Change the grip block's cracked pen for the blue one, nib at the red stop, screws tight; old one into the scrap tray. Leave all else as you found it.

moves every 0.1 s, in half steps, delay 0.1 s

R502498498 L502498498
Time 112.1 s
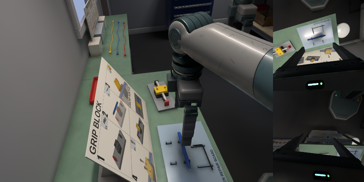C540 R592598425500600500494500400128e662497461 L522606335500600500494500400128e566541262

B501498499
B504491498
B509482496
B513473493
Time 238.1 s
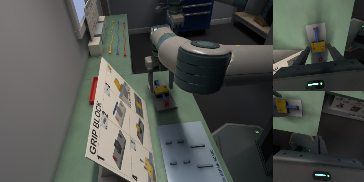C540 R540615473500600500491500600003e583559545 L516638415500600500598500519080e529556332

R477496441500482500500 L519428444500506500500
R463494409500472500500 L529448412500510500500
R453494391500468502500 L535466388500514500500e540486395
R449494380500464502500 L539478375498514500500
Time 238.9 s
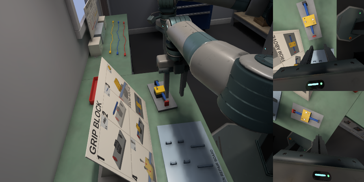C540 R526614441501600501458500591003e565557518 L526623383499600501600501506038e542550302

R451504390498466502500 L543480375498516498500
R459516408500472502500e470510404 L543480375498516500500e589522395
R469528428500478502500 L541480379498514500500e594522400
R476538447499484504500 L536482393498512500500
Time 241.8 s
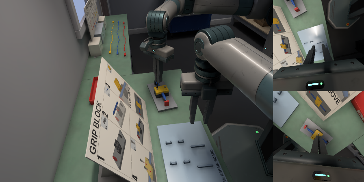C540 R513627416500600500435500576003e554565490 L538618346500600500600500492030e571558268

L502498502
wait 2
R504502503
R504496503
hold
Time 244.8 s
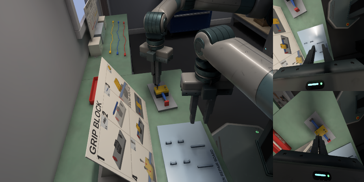C540 R510627413500600500572500430003e554559487 L538618346500600500600500492030e571558268

R500504512500644498500e502484498
R502504512500644500500e502486500
R504504513502642500500e504486503
R506504513502640500500e504482501
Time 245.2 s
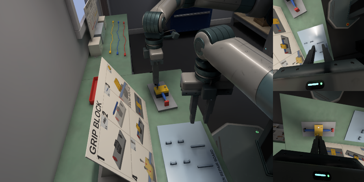C540 R510627414500600499494499400003e555555487 L538618346500600500600500492030e571558268

R506504511502640500500
R509504510500638500500
R509504508500638500500e504482499
R511504508500638500500e505478497
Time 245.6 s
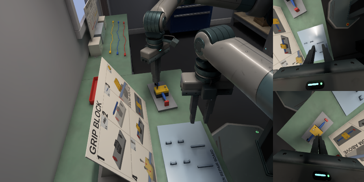C540 R511627416500600500421500438003e556552488 L538618346500600500600500492030e571558268

R509504506502626498500e505478493
R510504504500606498500
R508504503502572498500
R506504503502540500500
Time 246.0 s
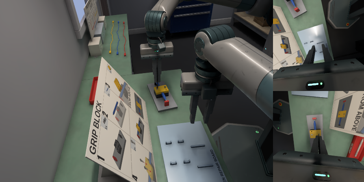C540 R512627416500600499400500509003e557548488 L538618346500600500600500492030e571558268

hold
hold
hold
hold
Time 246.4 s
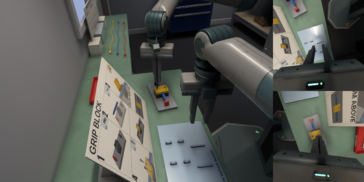C540 R512627416500600500404500526003e557547488 L538618346500600500600500492030e571558268

R504498503500494500500
R502494502500484500500
R500494502500458500500
R498494502500432500500
R498496502500400500500e494520497
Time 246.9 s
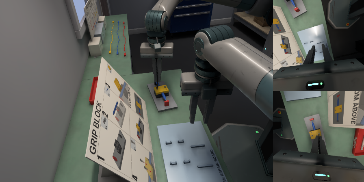C540 R512626416500600500401500517003e557547488 L538618346500600500600500492030e571558268

R496498499500380500500
R494498499500366500500
R494498497500362500500e491528490
R497498495500360502500
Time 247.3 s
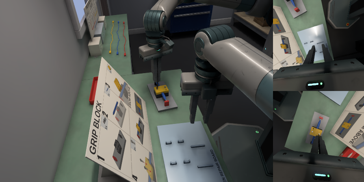C540 R511626416500600500412500452003e556551488 L538618346500600500600500492030e571558268

R497498493500360502500
R501500492500360502500e494520489
R501498492500360500500
R503498492500360500500
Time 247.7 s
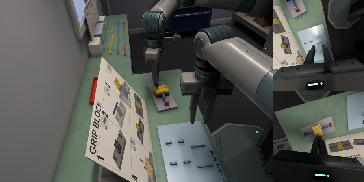C540 R510626415500600500478500402003e555555487 L538618346500600500600500492030e571558268

R505498495500360500500
R507498495500360500500e497516493
R509498495500360502500
R511498496500360502500
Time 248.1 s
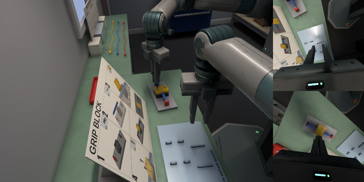C540 R510626413500600500559500419003e555558487 L538618346500600500600500492030e571558268

R511498498500360500500e497516495
R510498502500360500500e498512500
R510498502500360500500e498512500
R512498504500360502500e499514506
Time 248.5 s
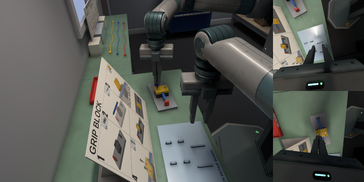C540 R512626413500600500600500491003e554560487 L538618346500600500600500492030e571558268

R511498506500362500500e499514504
R511498508500362500500e501512508
R509498508500360500500e499510504
R507498507500360500500
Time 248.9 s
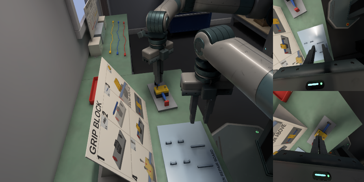C540 R513626413500600500573500568003e554562488 L538618346500600500600500492030e571558268

R505498509500360500500
R502498511500364500500
R503498509498386500500e499510504
R503500507498414500500
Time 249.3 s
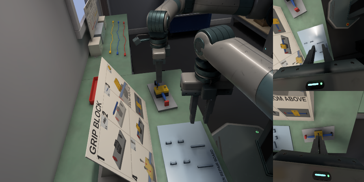C540 R514626415500600500497500600003e554564489 L538618346500600500600500492030e571558268

R501506504500450500500
R502510502500476500500
hold
hold
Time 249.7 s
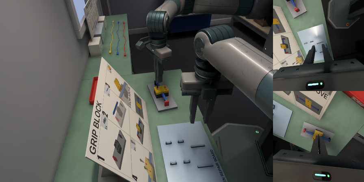C540 R513627415500600500459500591003e554565490 L538618346500600500600500492030e571558268

hold
R502506500500526500500
R502504498500554500500
R503504496500590500500e499498494
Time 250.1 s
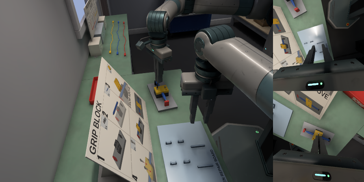C540 R513627415500600500461500592003e554565490 L538618346500600500600500492030e571558268

R503504494500616500500
R501504494500632500500
R499504494500638500500e498494488
R497504495500638500500
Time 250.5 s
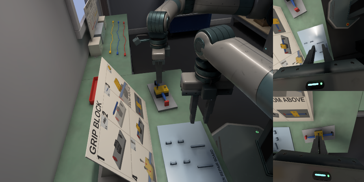C540 R514627414500600500521500598003e554564489 L538618346500600500600500492030e571558268

R496504497502638500500
R494504499502638500500e498492486
R494504501502638500500
R494504501502638500500
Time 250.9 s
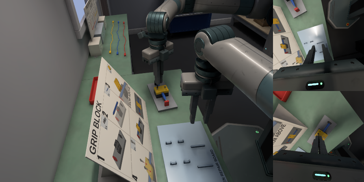C540 R513627413500600499586500551003e554563488 L538618346500600500600500492030e571558268

R493504503500640500500e499494492
R493504505500640500500
R495504507500640500500e501490496
R494504509502638500500e501490494
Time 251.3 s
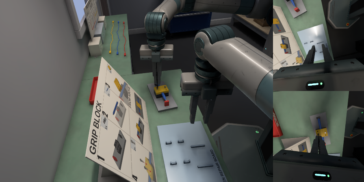C540 R511627412500600499596500471003e554561487 L538618346500600500600500492030e571558268

R496504512502638498500e501488494
R498504512500638498500e501488496
R498504512500638500500
R500504512502638500500
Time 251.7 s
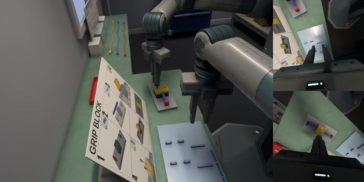C540 R510627414500600500544499410003e555558487 L538618346500600500600500492030e571558268

R502504512502638500500
R504504513502640500500e504486503
R506504513500640500500e503484505
R508504512500638500500e504480503
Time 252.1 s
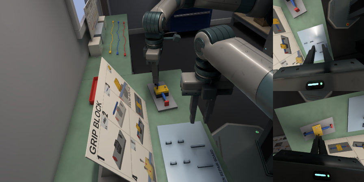C540 R510627415500600500464500407003e555556488 L538618346500600500600500492030e571558268

R509504510500638500500e502482498
R509504508502638500500e503480494
R509504506502636498500e505480495
R509504506502618500500
